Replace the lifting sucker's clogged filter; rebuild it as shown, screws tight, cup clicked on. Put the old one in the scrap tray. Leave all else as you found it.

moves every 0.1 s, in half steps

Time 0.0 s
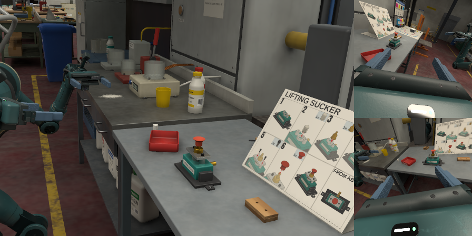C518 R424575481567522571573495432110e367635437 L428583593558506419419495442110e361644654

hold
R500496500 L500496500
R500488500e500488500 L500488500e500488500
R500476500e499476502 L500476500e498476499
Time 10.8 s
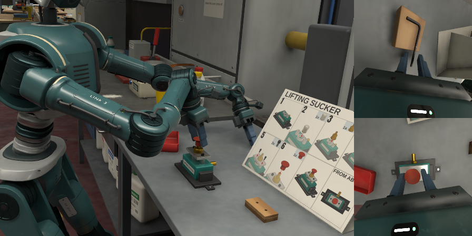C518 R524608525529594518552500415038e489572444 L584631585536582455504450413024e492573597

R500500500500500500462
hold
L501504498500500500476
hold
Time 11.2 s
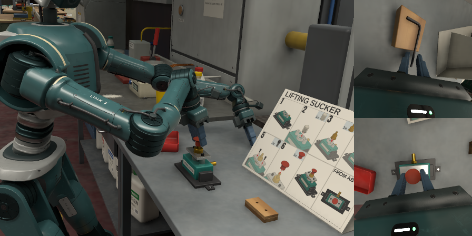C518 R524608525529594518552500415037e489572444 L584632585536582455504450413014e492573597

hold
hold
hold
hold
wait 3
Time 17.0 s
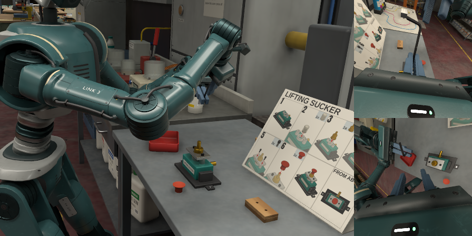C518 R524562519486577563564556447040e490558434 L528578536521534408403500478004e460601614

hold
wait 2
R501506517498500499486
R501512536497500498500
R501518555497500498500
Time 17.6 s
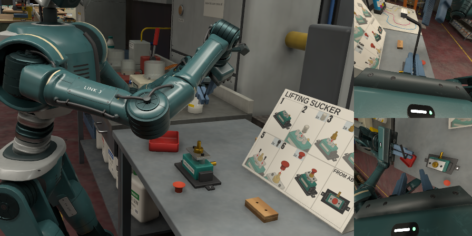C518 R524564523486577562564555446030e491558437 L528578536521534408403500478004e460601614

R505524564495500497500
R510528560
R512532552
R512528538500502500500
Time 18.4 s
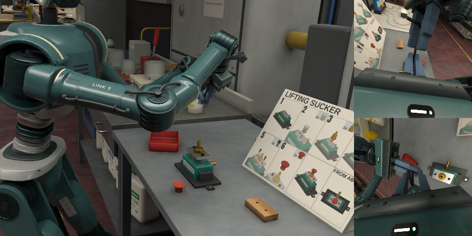C518 R527572539488579560564552444026e494559449 L528578536521534408403500478004e460601614

R500500500500500500474
hold
hold
hold
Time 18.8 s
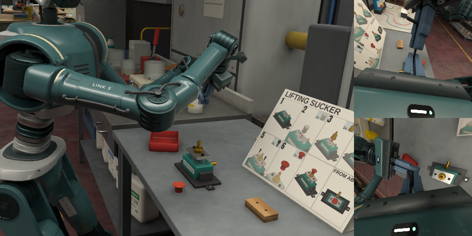C518 R527572539487579560564553445005e494559449 L528578536521534408403500478004e460601614

hold
hold
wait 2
L500500500500500500522
hold
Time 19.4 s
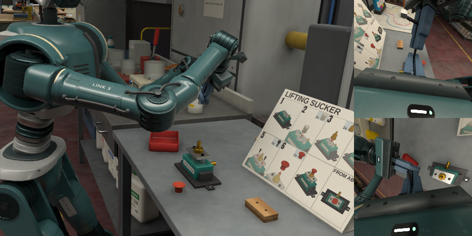C518 R527572539487579560564553445005e494559449 L528578536521534408403500478008e460601614

hold
hold
hold
hold
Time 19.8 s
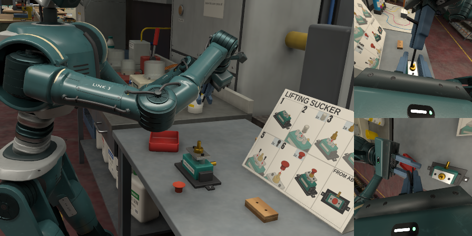C518 R527572539488579560564552444005e494559449 L528578536521534408403500478026e460601614

L498496511
L493490526
L485486547504498500538
L475486571512498503500
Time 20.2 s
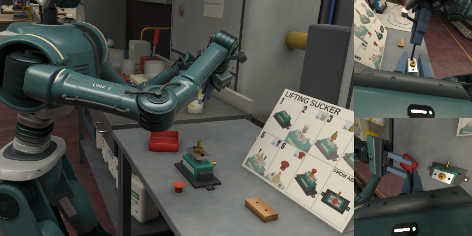C518 R527572539488579560564553444005e494559449 L526576544522536409403500477033e458600618

R497508498491504499500 L459502585530496509500
R491522492477510500500 L442528589552494518500e474442573
R483538485461518499500 L430544591568490523500e474430573
R476558478440528498500 L426550593574488525500e475424567
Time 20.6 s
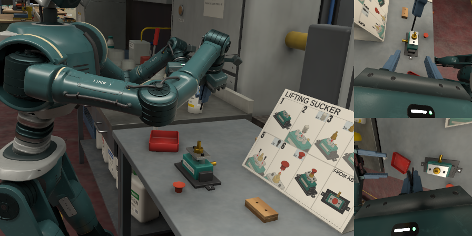C518 R525579537494590542558538428005e494556450 L513582564520572433405498470064e452588634

R471570475431532497500 L428548589572490524500
R469578474430532499500 L430544586571492523500e486424545
R478572479449524499500 L442534570557492519500e486426538
R490558489475510499500 L461522551541494514500e490440527
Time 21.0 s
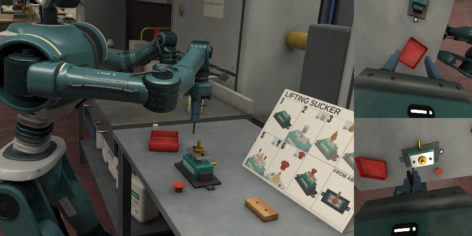C518 R519594532500600500542500409005e496552460 L500591581511596474407500463064e448572644

R497538498 L477512530523496509500e494464513
R500518500 L490506513
L498502503502500501500
hold
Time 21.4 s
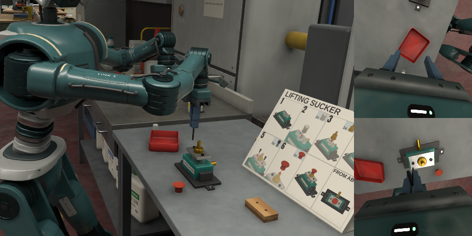C518 R519598532500600500542500409005e495554460 L498592583508598481408500462064e446567646

hold
hold
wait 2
R502498501499546502500
R502498501499590502500e498514503
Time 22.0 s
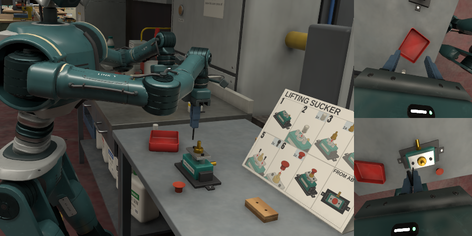C518 R519598532500600500529500404005e495554461 L498592583508598481407500462064e447567646

R503500502499604502500
R503500502499604502500
R502498504500606500500e502490501
R502498504500606500500
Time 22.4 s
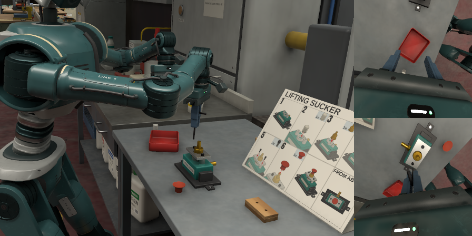C518 R520598532500600500452500413005e495555461 L498592583508598481407500462064e447568646

R503496502499604502500
R503498502499604502500
R502500501497606501500
R502500501499598502500
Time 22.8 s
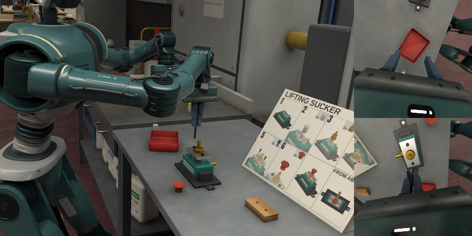C518 R521597533500600500407500464005e495555462 L498592583508598480408500462064e447568646

R502498501499560502500
R503498499500522500500
hold
R500500500
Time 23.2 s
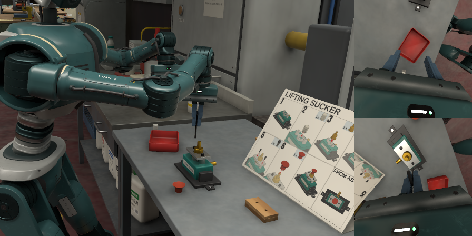C518 R521597533500600500400500500005e495556462 L498592583508598481407500462064e447568646

hold
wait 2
R501508498500466500500
R499514497500432500500
R499516497500422500500
